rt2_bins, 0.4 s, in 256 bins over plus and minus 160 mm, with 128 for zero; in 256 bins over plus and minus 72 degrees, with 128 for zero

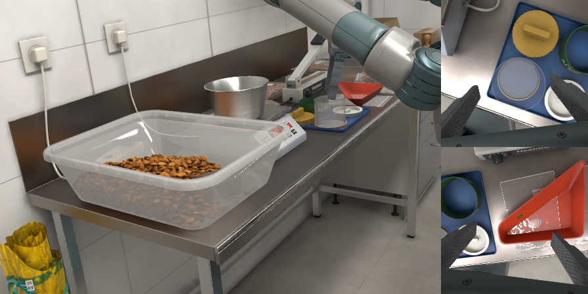R 662 -232 169, 0 0 -100, 0 -100 0, 128. L 535 5 118, 15 15 -98, 70 -72 0, 121. Base. Camera -496 1209 508, 76 -56 -33, -61 -78 -10

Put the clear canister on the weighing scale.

0 128 128 128 128 128 128 0 134 127 97 128 128 128 14 128 128 128
